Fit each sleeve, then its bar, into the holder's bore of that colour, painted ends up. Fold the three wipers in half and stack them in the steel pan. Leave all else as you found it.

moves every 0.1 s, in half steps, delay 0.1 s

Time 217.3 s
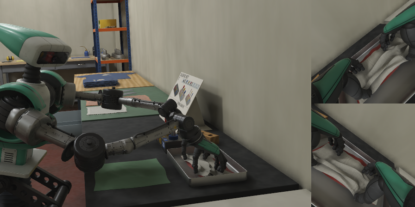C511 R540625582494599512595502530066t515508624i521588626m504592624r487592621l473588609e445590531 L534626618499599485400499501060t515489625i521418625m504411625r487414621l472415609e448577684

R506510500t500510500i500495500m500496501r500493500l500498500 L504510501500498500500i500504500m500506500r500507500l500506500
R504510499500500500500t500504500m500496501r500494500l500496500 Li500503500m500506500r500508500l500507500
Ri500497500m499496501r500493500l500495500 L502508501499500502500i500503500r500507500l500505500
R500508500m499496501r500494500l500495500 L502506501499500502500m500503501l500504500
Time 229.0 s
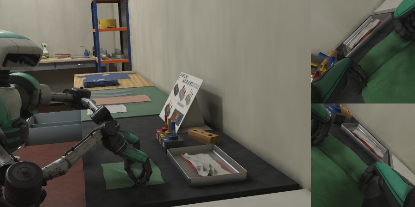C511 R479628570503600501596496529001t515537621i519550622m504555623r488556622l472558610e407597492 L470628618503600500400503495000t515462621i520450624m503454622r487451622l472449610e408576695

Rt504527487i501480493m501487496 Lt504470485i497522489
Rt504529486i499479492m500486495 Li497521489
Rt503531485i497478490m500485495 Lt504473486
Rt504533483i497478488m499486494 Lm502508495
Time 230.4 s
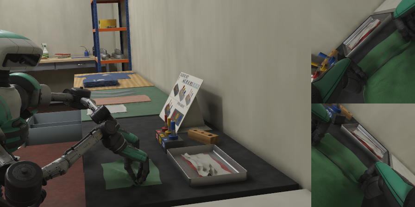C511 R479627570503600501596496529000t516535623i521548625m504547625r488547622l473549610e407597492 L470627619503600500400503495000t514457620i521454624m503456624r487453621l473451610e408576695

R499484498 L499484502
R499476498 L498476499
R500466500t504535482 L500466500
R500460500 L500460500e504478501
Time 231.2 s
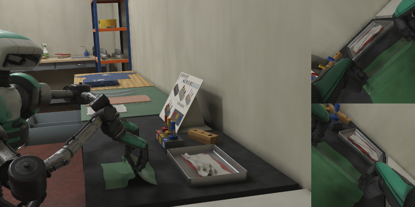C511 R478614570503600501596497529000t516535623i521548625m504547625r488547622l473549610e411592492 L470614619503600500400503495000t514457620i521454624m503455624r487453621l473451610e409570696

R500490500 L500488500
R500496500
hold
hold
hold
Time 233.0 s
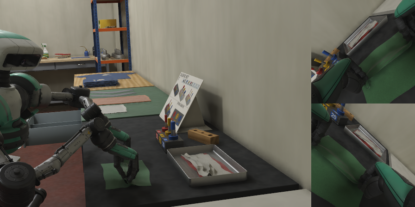C511 R470624568503600501596497529000t516535623i521549625m504547625r488548622l473550609e404596487 L461625617503600500400503495000t514456620i521453625m503455625r487453621l473451609e407574697

R500500500t499497501i501512500m500512500r500508500l500511500 Lt502511503i501488500m501486501r501492500l500491500
Rt499494502i501510500m500509500r500507500l500506500 Lt501510503i499491500r500493500l501495499
Rt500497501i500504500m500503500l500503500 Lt500504501r500495500l501497499
hold
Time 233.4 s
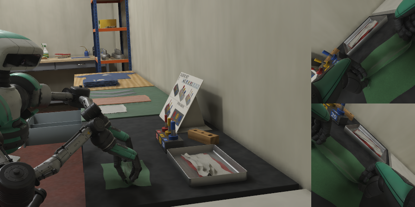C511 R470624568503600501596497529012t515534624i521561625m504561625r488559622l472562609e404596487 L461625617503600500400503495010t515466624i522441625m504440625r488442621l472439610e407574697

Rt500497500i500502500m500502500r500504500l500504500 Lt500503500i500497500m500497500r500496500l500496500
Rt500495500i500505500m500505500r500506500l500506500 Lt500506500i500494500m500494500r500494500l500493500
R500498500t500497500i500502500m500503500r500503500l500503500 Lt500503500i500497500m500497500r500497500l500497500
R500496500t500493500i500506500m500506500r500506500l500506500 L498496499t500506500i500494500m500494500r500494500l500494500
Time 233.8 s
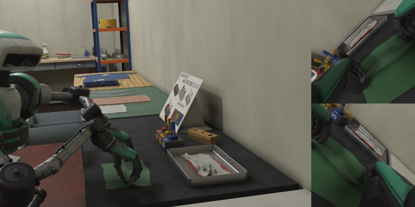C511 R470624568503600501596497529018t515530624i521564625m504564625r488564622l472566610e404596487 L461625617503600500400503495018t515470624i521437625m504436625r488436621l473434609e407574697

R500494500t500497500i500503500m500503500r500503500l500503500 L498494499t500503500i500497500m500497500r500497500l500497500
R500492500t500493500i500507500m500507500r500507500l500507500 L500492500t500508500i500492500m500493500r500492500l500492500
R500490500t500498500i500502500m500502500r500502500l500502500 L499490502t500503500i500498500m500498500r500497500l500498500
R500488500t500493500i500507500m500506500r500506500l500506500 L499488502t500507500i500494500m500494500r500493500l500494500
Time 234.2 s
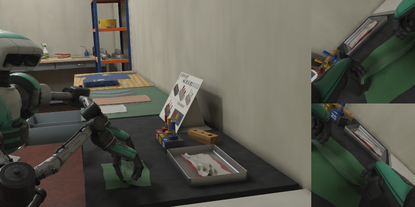C511 R470623568503600501596497529029t515525624i521569625m504569625r488570622l472572610e404596488 L461624617503600500400503495029t515475624i521431625m504431625r488430621l473428609e407574697

R500488500t500490500i500510500m500509500r500509500l500509500 L500488500t500509500i500491500m500491500r500491500l500493500
R498488499 L500488500
R498490499 L500490500t500505500l500495500
R500494500r500502500 Ll500497500
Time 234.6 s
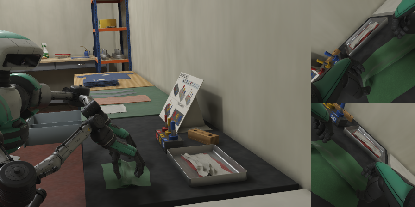C511 R470621568503600501596497529049t515515624i521579625m504579625r487579622l472581610e404595488 L461621617503600500400503495048t515484624i521421625m504421625r487421622l472420609e407573697

hold
L500498500
hold
hold
hold
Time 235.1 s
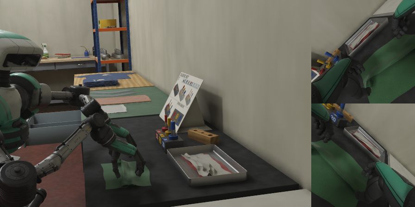C511 R470620568503600501596497529052t515513624i521581625m504580625r487581622l472582610e405595488 L461621617503600500400503495051t515486624i521420625m504420625r487419621l472417609e407573697

R502498501499500504500t500502500i500499500r500499500 L502500501499500504500t500498500r500501500l500501500
R506498502498500508500t500501500m500499500 L508500500498500508500t500499500i500501500m500501500
R515500504498500514500 L516500503498500514500
R522500504498498522500 L524500505496500522500
R530500505496498528500 L530500505494500527500
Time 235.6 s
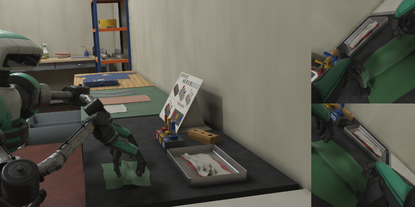C511 R471621568498600500596502529050t515514624i521580625m504579625r487580622l472582610e407595490 L462621617498600499400498495050t515485624i521421625m504421625r488420621l472418609e408573697

R531500507495500530500 L534500504493502531500
R527500508496500528500 L530502503494502529500
R519502506497500524500 L522502502493500523500
R514504502499500518500 L514504502496500515500
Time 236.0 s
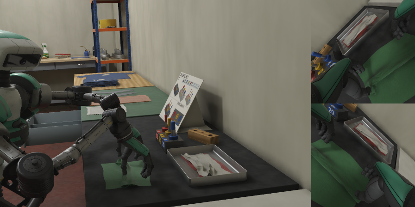C511 R476621570477597497593522529050t515514624i521580625m504579625r487580622l472582610e415593498 L468621618477597495403477496050t515485624i521421625m504421625r488420621l472418609e411572693

R510508501499500510500 L510508501497500510500
R506514500 L508514502
R504518501 L504518501
R502518501 L502518501e500498500
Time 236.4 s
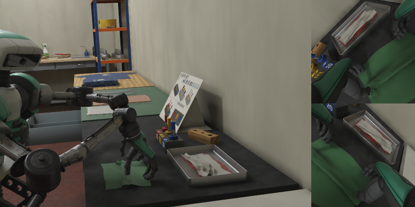C511 R478622570469595496591531529050t515514624i521580625m504579625r487580622l472582610e417592502 L470623618469595493405469497050t515485624i521421625m504421625r488420621l472418609e412573691

R500514500 L500514500e501498498
R500508500
R500504500 L500504500
R508504502m500501501 L508502502m500499501
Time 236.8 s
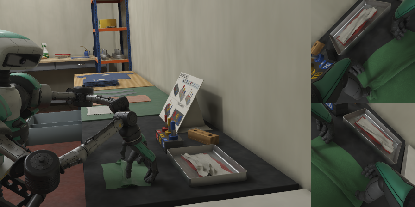C511 R478625570469595496591531529050t515514624i521579625m504579625r487580622l472582610e417593502 L471625618470595493405469497049t515485624i521421625m504421625r488420621l472418609e412573691

R516504503i500500501 L516502503i500500501
R526502503 L526502505
R532502505i500503501m500504501 L532502505i500498501
R536502506m500504501 L534502506i500496500m499496501
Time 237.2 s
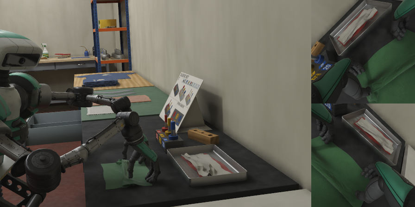C511 R481625571469595496591530529047t515514624i521576625m504577625r487580622l472582610e418593504 L473625619470595493405469497047t515485624i521423625m504423625r488420621l472418609e413573690

R536502504i500505500m500505501 L534502506
R538504505 L535502508i501495500m500495501
R536504504i500505500m499506501 L535502508i501495500
R534504506i500506500 L532502505m500494501
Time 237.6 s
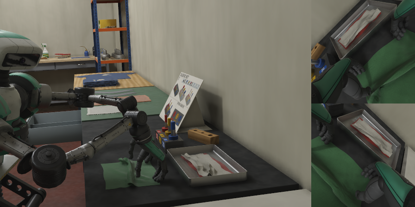C511 R488625572469595496591531529047t515514624i521577625m504577625r487580622l472582610e422591510 L480625620470595493405469497048t515485624i521422625m504423625r488420621l472418609e415574687

R528502504 L528502504i500495500
R520494504m500507501e510486509 L518494503
R510486501501500498500i500505500 L508484502501500498500
R499474498502500486500 L498474499504500487500i500499500m500496500
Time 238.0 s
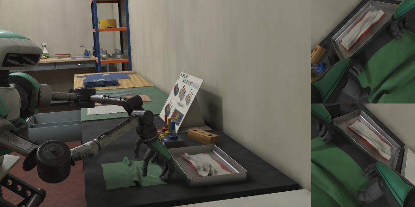C511 R493625573469595496591531529050t515514624i521580625m504579625r487580622l472582610e423589512 L484625621470595493405469497051t515485624i521419625m504420626r488420621l472418609e417573685

R484468497503502474500i500498500m500499500 L486468498505498474500i500503500m500501499
R472466496505502468500i500497500m500496499 L471468494507498469500m500503499e480484532
R462472495505502468500i500497500 L462472493508498467500m500503500
R455484491505500468500 L454484493507500469500m500502500
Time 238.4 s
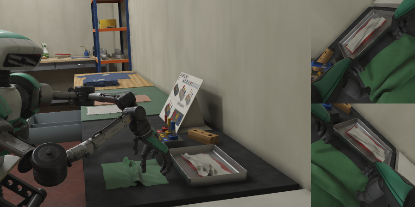C511 R491619572483599499594516529052t515514624i521581625m504582626r487580622l472582610e420590505 L483620621483599496402483495051t515485624i521420625m504418625r488420621l472418609e414571689

R452492492504500472500m500499500 L452492492504500472500
R466498494503500482500 L466498494503500482500
hold
L500502500
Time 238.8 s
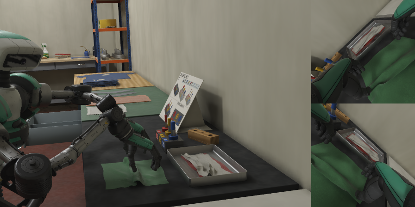C511 R483617571503600501596497529050t515514624i521580625m504580625r487580622l472582610e412593495 L475617619503600499400503494050t515485624i521420625m504420625r488420621l472418609e410571695

R502502501
hold
R500500500499500502500 L500500500499500502500
R502502501498500506500 L502500501498500506500
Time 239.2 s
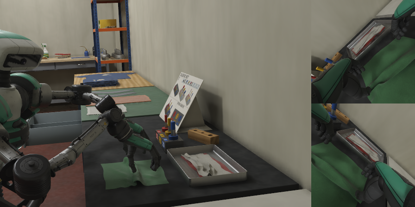C511 R483617571503600502596497529050t515514624i521580625m504580625r487580622l472582610e412593495 L475618619503600500400503494050t515485624i521420625m504420625r488420621l472418609e410571695

R508506502498500514500 L508504500498502514500
R514508502496498522500 L514508502496502522500
R520512502495498530500 L516512503494500529500
R520514504494500534500 L517514505492500533500
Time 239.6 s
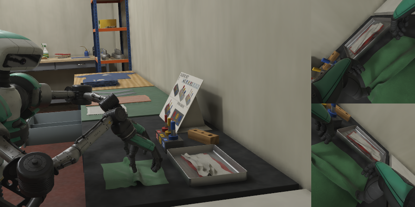C511 R485619571491600499595508529050t515514624i521580625m504580625r487580622l472582610e416592500 L476619619492600498400492495050t515485624i521420625m504420625r488420621l472418609e412571692

R517512505495500532500 L516512503493502531500
R513510504497498526500 L512510503495502526500
R508510500497498516500 L508512502497500518500
R504516499500500508500 L506516502e507498492
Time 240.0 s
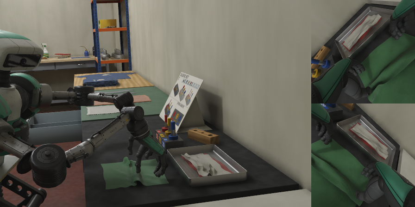C511 R488621572470595497591529529050t515514624i521580625m504580625r487580622l472582610e422590508 L479621620471596493404471497050t515485624i521420625m504420625r488420621l472418609e415572688

R504518499 L504520501
R502520501 L502520501
R500516500 L500516500
R500508500
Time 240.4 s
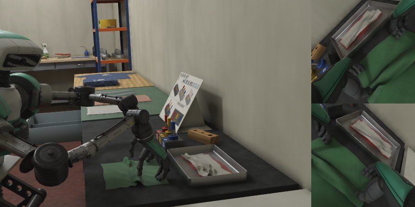C511 R488624572468595496590531529050t515514624i521580625m504580625r487580622l472582610e422590509 L479625620469595493405469497050t515485624i521420625m504420625r488420621l472418609e415572688

R502504501 L504504501
R508504502 L512502501
R514504502 L520502504
R518502503 L528502504m500498501
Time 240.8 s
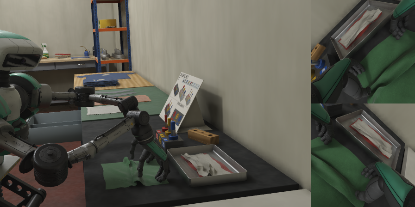C511 R489625572469595497591531529048t515514624i521578625m504578625r487580622l472582610e422591509 L480625620470595493405470497048t515485624i521423625m504422625r488420621l472418609e415573688

R520502502 L532502505m500497501
R522502502i501504501m501504501e509488511 L534502506i499496500
R522502502 L531502507m500496501
R520502504 L527502506m500495501
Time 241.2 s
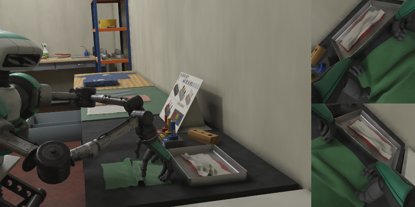C511 R492625573469595496590531529048t515514624i521577625m504577625r487580622l472582610e423589512 L486625621470595493405469497047t515485624i521423625m504423625r488420621l472418609e417573685

R514498502i500505500m500504501 L522498504i500496501
R510490501 L514488502i500496501m500495501
R502478501500500492500i500505500m499504501 L502478501502500494500m500495501
R490468499502502480500i499500500m499501500 L490468499504500480500i501500500m500499500
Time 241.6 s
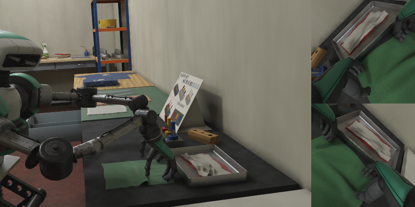C511 R495624573469595496590531529051t515514624i521581626m505580626r487580622l472582610e424588513 L490625622470595493405469497051t515485624i520419626m504419626r488420621l472418609e419573683

R468464495505502470500i500498500m500498500 L468464495506498471500i501502499m500502499
R446466491506502466500 L443466490506498466500
R432478489505500468500 L425478486508500467500i500501500m500502500e466490546
R427494487505500470500i500499500 L417494486507500469500e468494539
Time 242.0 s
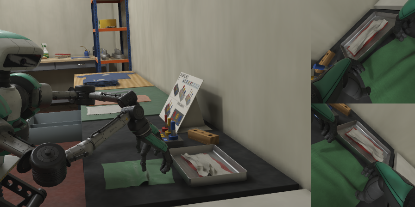C511 R491618572486599499595513529051t515514624i521580626m504580626r487580622l472582610e419590504 L485618621487599496401486495050t515485624i521420625m504419625r488420621l472418609e415571689

R438504490502500478500 L435502487504500478500
R466504496501500488500 L465504492501500490500
hold
hold
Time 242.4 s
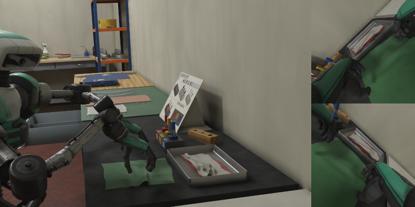C511 R479618570504600501596496528050t515514624i521579626m504580626r487580622l472582610e410593493 L473618619504600499400504495050t515485624i521420626m504420625r488420621l472418609e409571695

hold
R501506498t500503500i500497500m500496500r500497500l500499500 L502506501t500503500i500498500m500498500r500497500l500497500
R501516496t501504500i500498500m500498500l500496500 L504516501t500504500i500496500m500496500r500496500
R504532495t501513498i499493499m500496499 L508532500t500504500l500497500
